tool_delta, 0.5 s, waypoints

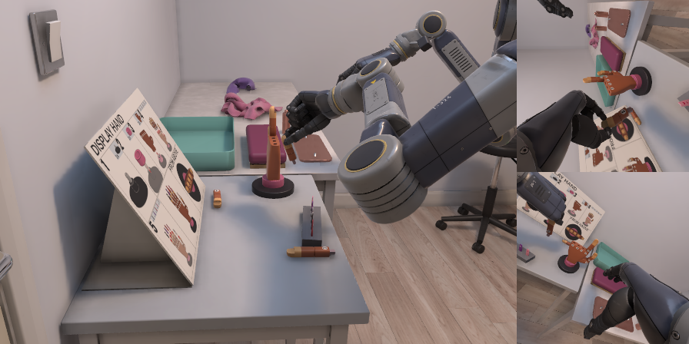R 270 273 1160, -19 98 1, -98 -20 8, 96, tips 15 -12 123, 21 106 124, 4 106 125, -13 107 122, -28 104 102. L 66 308 938, -76 65 -6, 10 3 -99, 5, tips 15 -33 124, 16 -62 125, 7 -45 62, -10 -43 56, -22 -42 51. Base. Camera 494, 0 38 92, 100 0 0

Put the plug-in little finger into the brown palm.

R500500500500500500500 L479420488503462504495t501489497i501510497m500500500r500501500l500500500 B500500500
